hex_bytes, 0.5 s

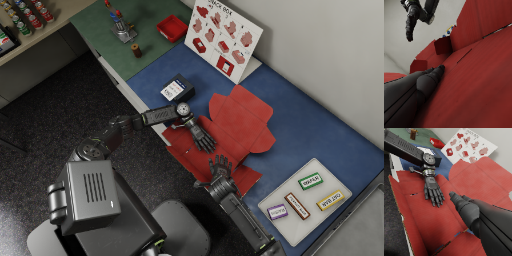R -34 987 262, -25 97 -4, 25 11 96, 25, tips 47 87 62, 22 121 81, 3 129 85, -15 122 82, -34 103 72. L -90 1174 467, 26 90 -36, -53 44 72, 24, tips 42 -88 62, 23 -121 81, 4 -129 86, -15 -122 82, -34 -105 70. Base. Camera 1979, -11 90 43, 99 12 0

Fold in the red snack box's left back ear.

90682E8AD8758899C9B0F8008008008008008008008017F28008008008008008008008047FF800800800E31800800800800800800800800800800800800800800800800800800
